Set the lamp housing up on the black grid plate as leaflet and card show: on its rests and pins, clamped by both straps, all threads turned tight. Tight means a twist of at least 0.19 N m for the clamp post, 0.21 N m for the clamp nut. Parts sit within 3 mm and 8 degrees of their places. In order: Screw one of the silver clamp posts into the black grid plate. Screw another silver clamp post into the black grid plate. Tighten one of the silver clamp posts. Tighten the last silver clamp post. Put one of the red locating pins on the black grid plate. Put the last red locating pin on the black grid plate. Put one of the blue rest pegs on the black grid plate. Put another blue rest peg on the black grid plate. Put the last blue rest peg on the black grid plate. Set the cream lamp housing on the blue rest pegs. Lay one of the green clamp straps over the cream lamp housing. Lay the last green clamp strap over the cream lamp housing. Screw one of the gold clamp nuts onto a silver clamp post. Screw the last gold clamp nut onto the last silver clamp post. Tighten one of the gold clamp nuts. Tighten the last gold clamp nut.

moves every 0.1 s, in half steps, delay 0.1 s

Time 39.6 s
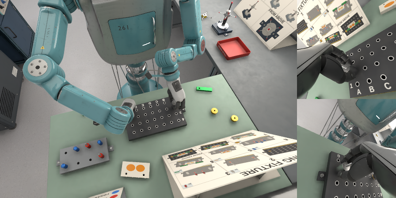C559 R474663323500600500522500598021t515527625i524564626m507564626e412596332 L524663337500600500449500586022t515474624i524438626m506437626e555644411

R500502500500592500500t503524491i498489496m499489495 L499500501500586500500t502475492i498512496m500510496
R500500500500604500500t503522492i498488496e403496521 L500500500500596500500t502477492
R500500500500604500500 L500500500500598500500i498513496m499511496
R500500500500602500500 L500500500501594501500
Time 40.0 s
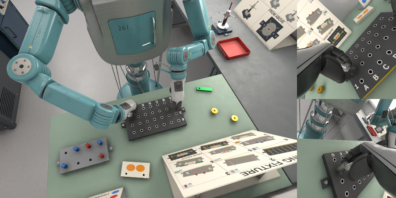C559 R474663323499600499577501564018t515530624i524563625m506563625e394596335 L524663337501600500507500600018t516471624i524438626m507438625e573637414

R499500499500596497500e437478519 L500500500501588501500
R500500500500584497500 L500500500500580503500
R500500500501576499500e468498515 L501500501500572503500
R500500500501574499500 L501500501500568500500
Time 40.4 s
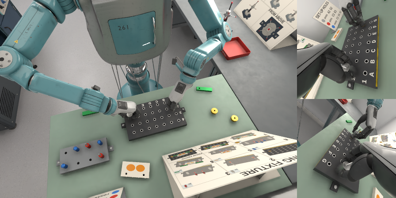C559 R473663323499600499600501504018t515530624i524563625m506563625e384593339 L524663337500600500564500577018t516471624i524438626m506438625e583628411

R500500500500576500500 L500500500500570500500
R501500501500578500500 L500500500500572500500
R500500500500586500500 L500500500501580499500
R501500499500598500500 L500500500501590499500
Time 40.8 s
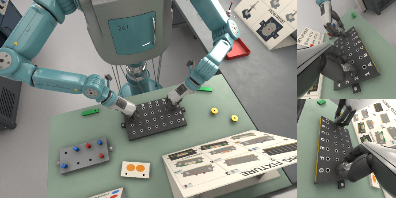C559 R473663323499600500587501450018t514530624i524563625m506563625e382600342 L524663337500600500594500535018t516471624i524438626m506438625e583623402

R501500499500606500500 L500500500500596500500
R501498499497608500500e571558496 L500500500500598500500
R501498499499608501500 L500500500500600500500
R501498499499606501500 L500500500500600500500
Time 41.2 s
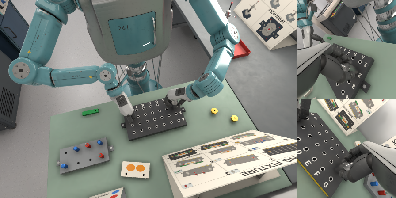C559 R474663323500600500529500404018t514530624i524563625m506562625e395613342 L524663337500600500594500467018t516471624i524439626m506438625e574617387

R500498500499580501500 L500498500500574500500
R500498500499538501500 L500498500499534499500
R500498500500510503500 L500500500499508499500
Lt501478492m500510495
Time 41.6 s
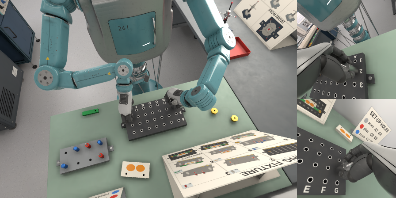C559 R474663323501600500484500401018t514530624i524563625m506562625e404619343 L524663337499600500572501430018t516471624i524439626m506438625e569614380

Rt504522493 Lt501479493i498512496
Rt502511497i499495498m500496498 Lt500490497i499506498m500505498
R499498499500498500500t499500500i500501500m500501500 L500498500500498500500t500501500i499500500m499500500
Rt500499500e497492495 L501498499500496500500i500499500m500499500
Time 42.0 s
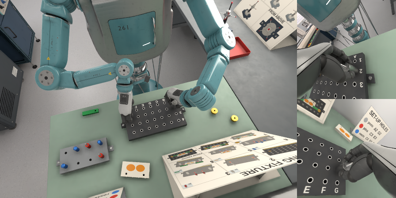C559 R474663323500600500484500401019t514529624i524563625m506563625e404619343 L524663337500600500572500431019t516472624i525438626m506438625e569614380

R500498500500496500500t500499500i500501500m500501500 L501500499499496499500t500501500i500498500m500498500
R501500499500470500500t500499500i500502500m500502500 L500500500499472499500t500501500i500498500m500498500
R500502500500430500500t500498500i500503500m500504500 L500500500500434500500t500503500i500497500m500497500
R499500501500404500500t500497499i500504500m500504500e413450498 L501500501501410501500t500505500i499493499m500495500
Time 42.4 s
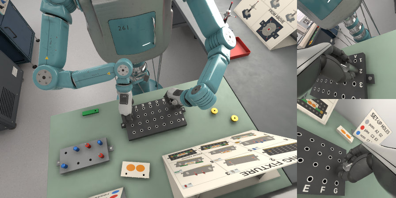C559 R474663323500600500500500400024t514526624i524565625m506565625e398615342 L524663337500600500582500443023t515473624i525435626m506435626e573617385

R499500501500394500500t500497499 L500500500500402500500t500503500i499494499
R500500500501392499500t500498500m500502500 L500502500500402500500i499497500
R499500501503392500500i500501500 L500502500499402501500
R499500501501400499500t501500500m500501500e467436492 L500500500499408501500
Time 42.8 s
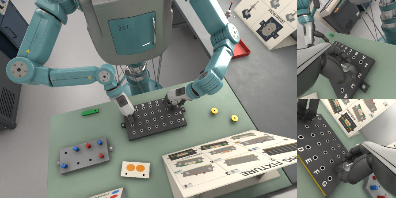C559 R474663323499600500569501427030t514523624i524569625m506569625e383603343 L524663337501600500600499510032t515477624i524430625m506430626e582622400

R500500500501412499500t501501500e490432481 L500498500500420503500
R500500500501422499500 L500500500500428503500
R500500497501426499500 L500500500500430500500
R500498497501428499500 L499500501500432500500
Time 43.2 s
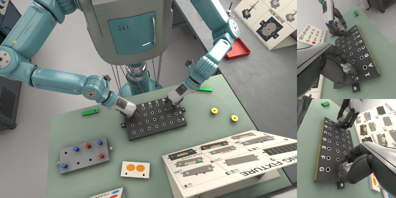C559 R473663324499600500598501482030t515524624i524569625m506569625e383591339 L524663337500600500578500563032t515477624i523430626m506430626e584626409

R500498497501430499500 L499500501500434500500
R500500500500420500500i500501500 L500502500500426500500
R501500501500406500500 L500502500500414500500
R503500503501398499500 L500500500500406500500
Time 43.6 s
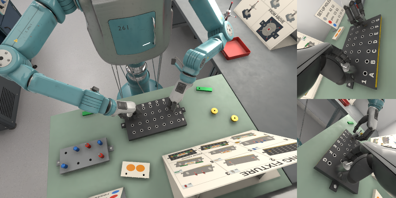C559 R473663323499600499593501537030t515524624i524570625m506569625e391593335 L524663337500600500535500594032t515477624i523430626m506430626e578633413

R501500501501396499500 L500500500499402499500
R501500501500394500500 L500500500499400499500
R500500500499394501500e602498481 L500500500501402499500
R501500499499424501500 L499500501501430499500
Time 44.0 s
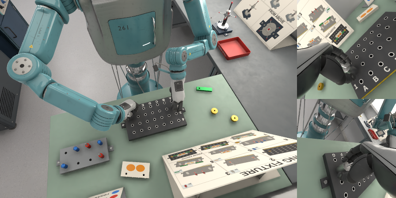C559 R474663323501600500542499591030t515524624i524570625m506569625e410596331 L525663337499600499465500594032t515477624i523430626m506430626e559643411

R501500499500466503500 L497500500501470499500
L497502500501494499500
hold
hold
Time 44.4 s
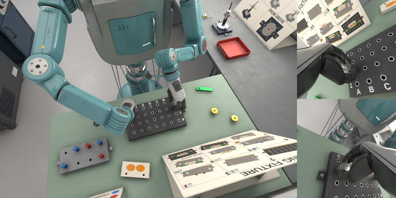C559 R474663323500600501518499598030t515524624i524570625m506569625e415595331 L524663337500600500445500584032t515477624i523430626m506430626e555644409

L500500500
Rt500503500i500497500m500497500 Lt500496501i500505500m500504500
Ri500496500m500496500 Lt500495501i500506500m500506500
R499500499499502499500t500503500i500496500m500496500 L500500500500502500500t500495500i500506500
R499500499499504499500t500503500i500496500m500496500 L500500500500504500500t500494500i500506500m500506500
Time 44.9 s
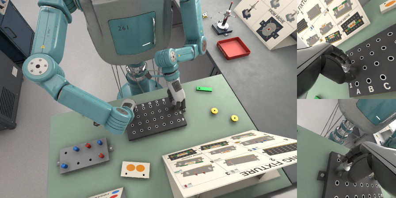C559 R474663323500600500518500598025t515527624i524567625m506566625e414595331 L524663337500600500445500584024t515473625i523435626m506435626e555643409

R499500501500504500500i500496500m500496500 L500500500500504500500t500499500i500507500m500506500
Rt500503500i500496500m500498500 L500500500500504500500t500497499i500503499m500501499
R500500500500504500500t500501500i499500500 Lt501488496i499506497m500504497
Rt501510498i499497499m500496498 L499500501500504500500t501479493i498509496m500508496
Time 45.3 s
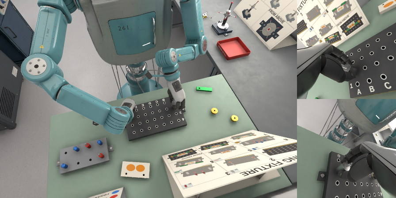C559 R474663323500600500521500598021t515528624i524564625m506564625e413595331 L524663337500600500448500585021t516473625i524438626m506437626e556643409

R500502500500516500500t502518494i499492497m500492496 L500500500500516500500t502475491i498512495m500511495
R500502500500552500500t503522492i499489496m500490495 L500500500500550500500t502477492i498512496
R500500500500588500500t503521493e420498512 L500500500500580500500i498512496e582472519
R500500500500602500500i498489497m499489496 L500500500500594500500
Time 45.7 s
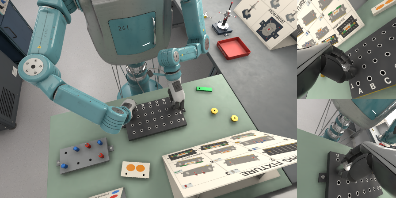C559 R474663323500600500545500589018t515530623i524563625m506563624e404596332 L524663337500600500470500595018t516470624i524438625m507438625e565641412

R499500499500604500500 L500500500500596500500
R499500499501602499500t503521493e421482523 L500500500500594500500
R499500499500596500500 L500498500500590503500
R499500499500584500500 L500498500500580503500
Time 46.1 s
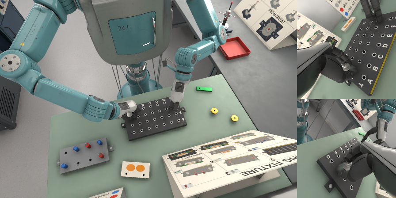C559 R474663323499600500594501534018t515530624i524563625m505562625e388592336 L524663337501600500538500593018t516470624i524438625m507438625e581630413

R497500500500576497500e465492515 L500498500501570501500
R499502501500572497500 L500498500500566500500
R499502501500572500500 L500500500500568500500
R499500501501576501500 L500500500500570500500
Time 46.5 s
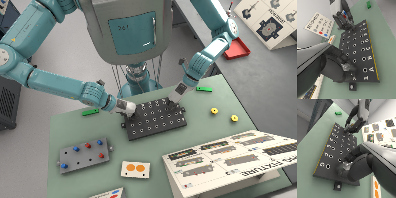C559 R473663323500600500598500480018t515530624i524563625m505562625e382593339 L524663337500600500579500562018t516470624i524438625m507438625e585623407

R500502500500582500500 L500500500500576500500
R500502500500594500500 L500498500500586500500
R500500500500602500500 L500500500500594500500
R500500500500606500500 L500500500500598500500
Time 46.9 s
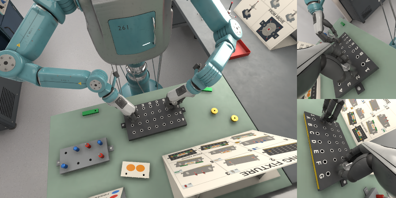C559 R473663323500600501567501426018t515530624i524563625m505562625e385604342 L524663337500600500600500507018t516470624i524438625m507438625e581619396

R500500500499606501500t502521492m501491496e582558493 L500498500500598500500
R501500499499608501500 L500498500501598499500
R500500500499592501500 L500498500501582499500
R500500500500552503500 L500498500500546500500
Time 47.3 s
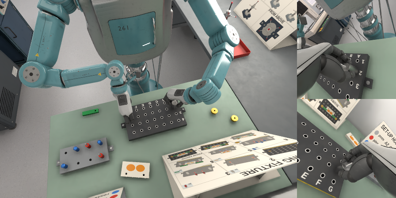C559 R474663323501600500498500400018t514529624i524562625m507562625e402616342 L524663337500600500581500441018t516470624i524438625m507438625e571614381

hold
hold
Rt502519494i499492497m499492497 Lt500480494i499511497m499509497
R500500500500496500500t501508498i499497499m500497499 L500498500500498500500t500492498i499504499m500504499
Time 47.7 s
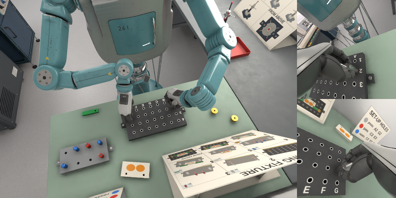C559 R473663323500600500484500401018t514529624i524562625m507562625e404617342 L524663337500600500573500431018t516470624i524438625m507438625e569614380

Rt500499500i500501500m500501500 L500498500500496500500t500501500i499500500m501500500
R500500500500490500500t500499500e491488495 L500500500500490500500t500501500i499499500m500499500
R500500500500456500500t500499500i500502500m500502500e460472494 L501500501499458499500t500501500i500498500m500498500
R500500500500418500500t500498500i500502500m500502500 L503500500499424499500t500501500i500498500m500498500
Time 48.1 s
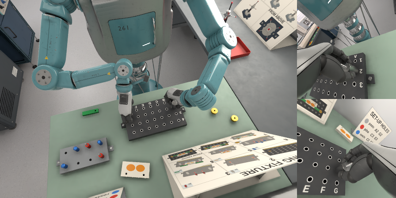C559 R474663323500600500492500400022t514527624i524564625m507563625e401614341 L524663337500600500577500437022t516473625i523436626m507436626e572615383

R499500501500398500500t500496500i500505500m500505500 L500500500500406500500t500504499i500495499m500495499
R499500501500394500500t500496500m500505500e418442505 L500500500501402501500t500504500m500495499
R500500500500394500500t500498500 L500500500499400501500
R500500500503396500500i500502500 L501502501499404501500t499501500
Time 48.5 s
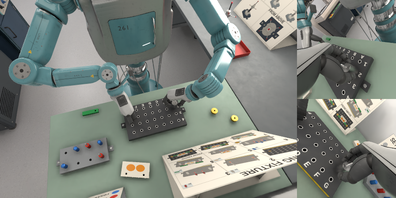C559 R473663323499600500560500420030t514523624i524568625m507569625e385603342 L524663337501600501600499499030t516476624i524431625m507431625e582620397

R499500501503406500500e477436490 L500500500499414501500
R499498499501416499500 L500500500499424501500
R499498499501424499500e513440477 L500500500499430501500
R500500497501430499500 L499500501501434501500
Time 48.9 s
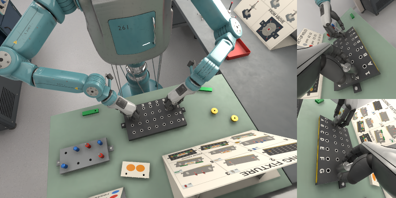C559 R473663324499600500597501474031t514523624i524570625m507569625e383590339 L524663337500600500582500557032t515477624i524431625m507430625e586623408

R501500496501432499500 L500500500500436500500
R501500499500430500500e526518491 L500502500500434500500
R501500501500418500500e534544495 L500500500500424500500
R501500501501404499500 L499500499500412500500
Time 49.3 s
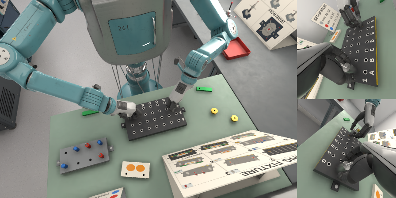C559 R473663323499600499597501525031t514523624i524570625m507569625e389592336 L525663337500600500546500589032t515477624i524430625m507430625e582629412

R501500501501396499500 L499500499500406500500
R500500500500394500500 L500500500499402499500
R500500500499394501500e598500477 L500500500499402499500
R500500500499402501500 L499500501501408499500
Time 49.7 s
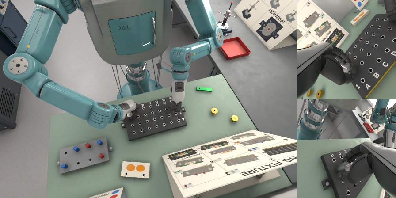C559 R473663323501600500554500584031t514523624i524570625m507569625e406596332 L525663337499600500479500598032t515477624i524430625m507430625e565640411

R501500499499438501500 L499500501501442499500
R500500500499476501500 L497502503501478499500
L499502501
hold
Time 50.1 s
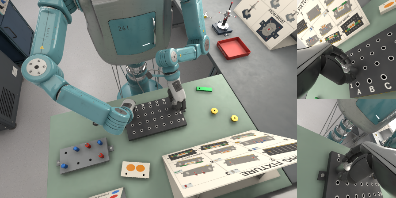C559 R474663323501600500520500598031t514523624i524570625m507569625e414596331 L524663337499600500446500584032t515477624i524430625m507430625e557642408

hold
hold
Rt501504500i500496500m500496500 L500500500500502500500t500496500i500503500m500504500
R500500500500502500500 L500502500
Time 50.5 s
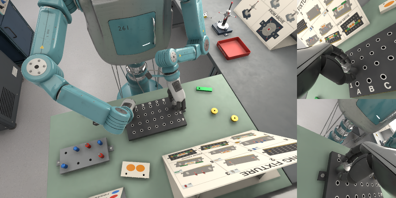C559 R474663323500600500520500598031t514523624i524570625m507569625e414596331 L524663337500600500447500585031t515476624i524431625m507430625e557642408

R500500500500504500500t500504500i500496500m500496500 L500502500500504500500t500496500i500503500m500504500
Rt500503500i500496500m500496500 Lt500496500i500503500m500504500
R500500500500504500500t500503500i500496500m500496500 L500500500500504500500t500501500i500503500m500504500
Rt500498500i500496500m500501500 Lt500502500i500503500m500504500
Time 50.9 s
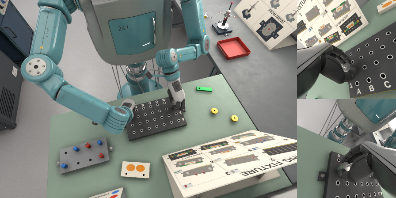C559 R474663323500600500522500598022t515527624i524564625m507564625e413596331 L524663337500600500449500586023t515472624i524435625m507435625e558642409

R499500499500504500500t500499500i499500500m500499500 L500500500500504500500i500503500m500499500
R499502499500510500500t501508498i499497499m500495498 L500500500500510500500i500501500
R500502500500544500500t502516496i499493498m499492497 L500500500500542500500t501491498i500502499m500504498
R501500499500582500500t502518495i499491497m499491496e426496511 L500502500500574500500t502483496i499506498m499509497
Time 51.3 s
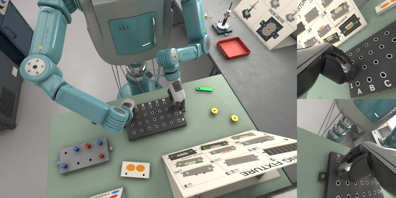C559 R474663323500600500529500596020t515528624i524563625m507564625e409596332 L524663337500600500456500590024t515474624i524436625m507435625e562641410

R500500497500600500500t502518495m499491497 L500500500500592500500t502477493i498510497m499511496
R499500499500604500500t502519494i498490497m500490496 L500500500500596500500
R499500499500600500500t502520494e419486522 L500500500500594500500i499511497m500510496
R499500499500596500500m500489496 L501500499500590503500
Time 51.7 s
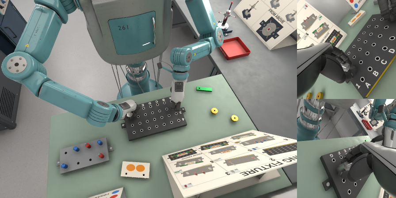C559 R473663323499600499585501553018t515530624i524563625m506563625e391594336 L524663337501600500519500598018t516470624i523437625m506438624e578632413

R499500499500588497500t502520493 L501500499500582503500t500480493
R499500499500580497500 L500498500499572501500i498510497
R500502500500574500500 L499498499500568500500
R500502500500572500500 L500500497501570501500
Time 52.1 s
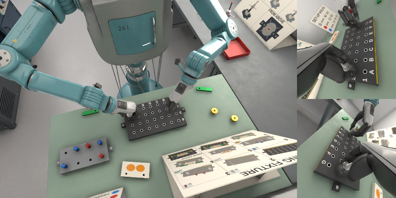C559 R473663323499600500600501494018t515530624i524563625m507563625e383592338 L524663337500600500570500572018t516470624i524437625m506437624e586624409

R500500500500576500500 L501500499501570501500
R500502500500580500500 L500500500500574500500
R501502499499592499500 L500500500499584499500
R500500497499600499500 L499500499500592500500
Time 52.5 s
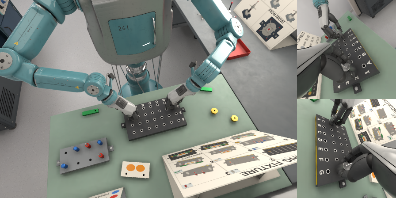C559 R474663323499600500581501442018t515530624i524563625m507563625e383601342 L524663337500600500596500526018t516470624i524437625m506438624e584620399

R500500497500604500500 L499500499500596500500
R500500497500606500500 L499500499500598500500
R500500497499606501500e591554498 L500500500499598499500
R499500499499592501500 L500498500499584499500
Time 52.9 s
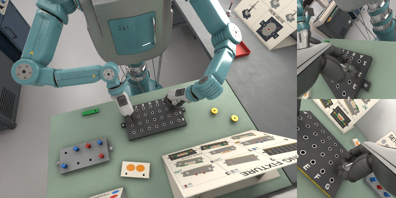C559 R474663323501600501519500402018t515529624i524562625m507563625e397614342 L524663337499600500591501458018t516470624i524437625m506438624e574615385

R500500500499554501500 L499498499501550499500
hold
hold
Rt502519494i498491497m499491496 L500498500499498499500t499482494i498509497m499509497
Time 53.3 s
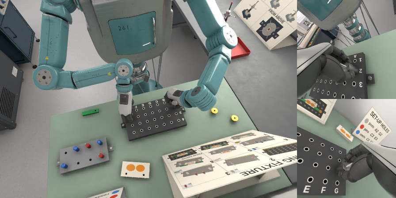C559 R474663323500600500486500401018t515529624i524562625m507562625e404617342 L524663337500600501574501432018t516470624i524437625m506438625e570613380

R499500499501498501500t501509498i499496499m500496499 Lt500492498i499504499m500504499
R499500499500496500500t500499500i500501500m501500500 L500498500500496500500t500501500i500499500m501500500
R499500499500490500500t500499500m500501500 L499500499500490500500m500499500
R500500500500456500500t500499500i500502500m500502500 L500500500500458500500t500501500i500498500m500498500
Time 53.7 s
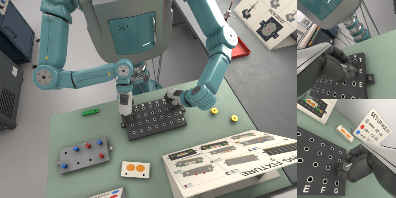C559 R474663323500600500488500401021t515527624i524563625m507563625e403617342 L524663337500600500575501434021t516472624i524436625m507436625e570613381

R500500500500418500500t500499500i500502500m500503500e427456494 L500500500499422499500t500501500i500498500m500498500
R499500501500400500500t499497500i500504500m500504500 L501500501500406500500t500503500i500496500m500496500
R499500501500394500500t499496500i500505500m500505500 L500500500500402500500
R500500503501394499500e435438504 L500500500500402500500
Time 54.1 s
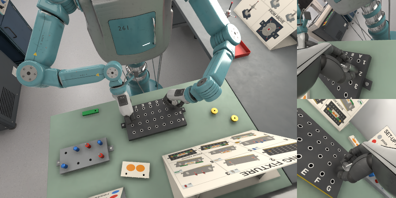C559 R474663323499600500544500410027t515525624i524566625m507567625e388607342 L524663337501600500599499483027t516474624i524433625m507433625e581618393

R499500501501396499500t500499500 L500500500499404501500i500499500m500498500
R500498500501406499500t500501500i500501500 L501500501499414501500i500499500
R501498499501418499500e499438480 L500500500499424501500
R501498499501426499500 L500500500499430501500
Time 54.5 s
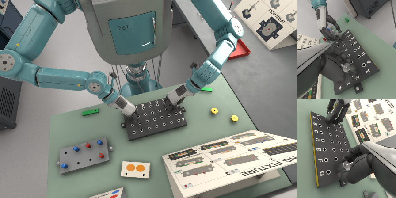C559 R473663324499600500592501461031t515523624i524569625m507570625e382594340 L524663337501600500588499547030t516475624i524431625m506431625e586621406

R500498497501430499500 L500500500499434501500
R500500497501432499500 L499500501501436501500
R501500499500430500500e525516490 L499502501501434501500
R503500500500418500500e535542494 L500502500500424500500
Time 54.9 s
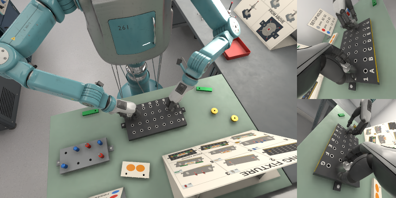C559 R473663323499600500599501511031t515524624i524569625m507570625e387590337 L524663337500600500556500583030t516475624i524430625m506431625e584627411

R500500503501406499500 L500500500499412499500
R501498501501398499500 L499498499499406499500
R501500501500396500500 L500500500500402500500
R501500501500394500500e598500477 L500500500500402500500t499501500
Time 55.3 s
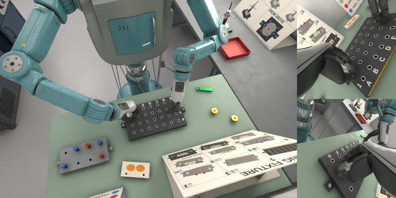C559 R473663323500600500570500571031t515524624i524569625m507570625e401597333 L524663337499600500495500600030t516476624i524430625m506431625e571637411

R500500500499402501500 L500500500501408499500
R500500500499438501500 L499500501501442499500
R499500499499476501500 L499500501500478497500
R499500499
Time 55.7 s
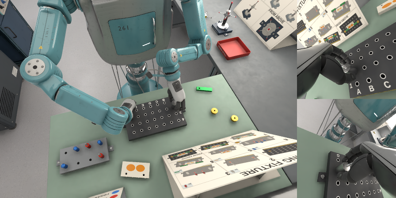C559 R474663323501600501522499598031t515524624i524569625m507570625e413596331 L524663337499600500445500584031t515476624i524430625m506431625e558642408

L499502499501500499500
hold
hold
Rt500503500i500497500m500497500 L500500500500502500500t500498500i500503500m500503500
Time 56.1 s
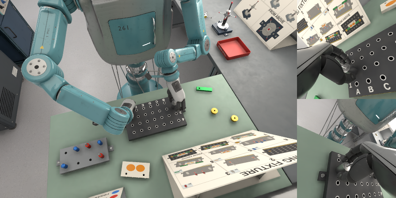C559 R474663323501600500521500598031t515524624i524569625m507570625e413596331 L524663337500600500445500583031t515476624i524430625m506431625e558642407

R500502500500502500500t500505500i500495500m500495500 L500500500500504500500t500496500i500505500m500505500
R500502500500504500500m500495500 L500500500500504500500i500505500m500505500
R500500500500504500500t500504500i500495500m500495500 L500500500500504500500t500496500i500505500m500505500
R500500500500504500500t500504500i500495500m500495500 Lt500496500i500505500m500505500
